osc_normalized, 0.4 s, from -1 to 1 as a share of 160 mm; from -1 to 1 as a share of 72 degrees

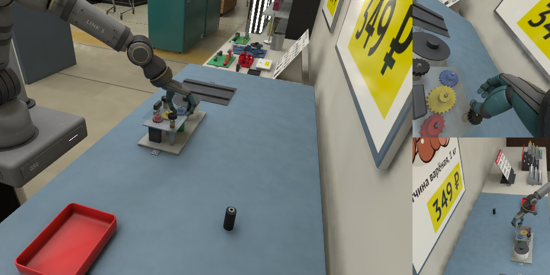R 492 217 124, 0 0 -100, 86 50 0, 22, tips 19 30 102, 18 65 105, 3 65 105. Base. Camera 759 -486 528, -20 81 -55, 95 29 9

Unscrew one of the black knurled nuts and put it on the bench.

[-0.041, -0.098, 0.004, 0.000, 0.000, 0.000, -0.09, 0.000, -0.077, 0.007, 0.000, 0.000, 0.000, 0.000, 0.000, 0.000, -0.002, 0.000, 0.000]
